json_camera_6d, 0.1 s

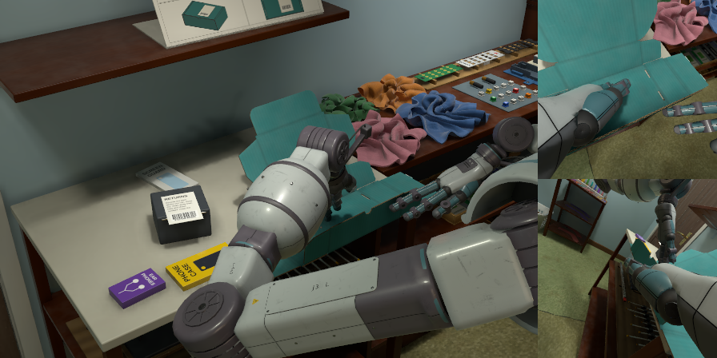R 413 99 1605, -19 86 47, -94 -2 -34, 35, tips 72 128 92, 38 175 123, 2 192 122. L 211 94 1492, 62 75 25, 39 -2 -92, 35, tips 72 -128 92, 38 -177 120, 6 -189 126. Base. Camera 1732, -2 -85 -52
{"right": {"position": [0.413, 0.099, 1.605], "rotation": [0.290, 0.505, -0.813, -0.939, -0.015, -0.344], "gripper": 0.035, "thumb": [0.072, 0.128, 0.092], "index": [0.038, 0.175, 0.123], "middle": [0.002, 0.192, 0.122]}, "left": {"position": [0.211, 0.094, 1.492], "rotation": [0.685, -0.665, 0.298, 0.387, -0.015, -0.922], "gripper": 0.035, "thumb": [0.072, -0.128, 0.092], "index": [0.038, -0.177, 0.120], "middle": [0.006, -0.189, 0.126]}, "base": [0.000, 0.000, 0.000]}

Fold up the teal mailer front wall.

{"right": {"position": [0.450, 0.104, 1.612], "rotation": [0.282, 0.500, -0.819, -0.944, -0.006, -0.329], "gripper": 0.035, "thumb": [0.072, 0.128, 0.092], "index": [0.037, 0.178, 0.118], "middle": [0.001, 0.189, 0.125]}, "left": {"position": [0.212, 0.107, 1.495], "rotation": [0.653, -0.671, 0.351, 0.360, -0.133, -0.923], "gripper": 0.019, "thumb": [0.072, -0.128, 0.092], "index": [0.038, -0.178, 0.119], "middle": [-0.010, -0.178, 0.136]}, "base": [0.000, 0.000, 0.000]}
